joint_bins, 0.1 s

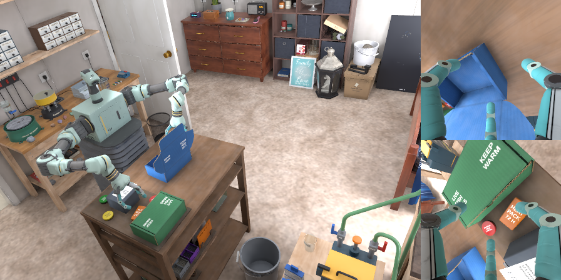R joints 108 57 -105 87 -107 71 -3, 634 -361 973, 49 15 -86, -83 -22 -51, 93, tips 0 -54 147, 47 27 147, -48 27 147. L joints 100 37 -90 99 -105 98 120, 505 125 952, 0 -24 -97, 4 97 -24, 114, tips 0 65 147, 56 -32 146, -56 -32 147. Torso joints 283. Base. Camera 1627 -948 2053, -51 62 -60, 83 55 -13

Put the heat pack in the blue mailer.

128 128 128 128 128 128 128 167 128 128 128 128 128 128 128 128 128 128 128 128 128 128 128 128 204 128 128 128 128 128 128 128 128 128 128 128 128 128
